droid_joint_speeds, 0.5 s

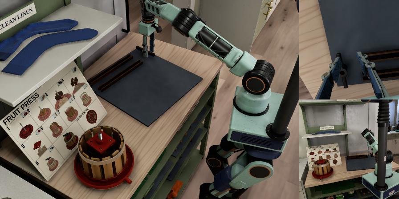R joints 11 63 -48 57 43 76 -34, 583 -338 77, -1 1 -100, 29 96 0, 48. Torso joints 386. Base. Camera 155 1094 1108, 21 -70 -68, -96 -28 0

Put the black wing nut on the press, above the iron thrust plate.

[0.19, 0.14, 0.02, -0.31, 0.02, 0.10, 0.16, 0.65, 0.000, 0.000, 0.000, 0.000]
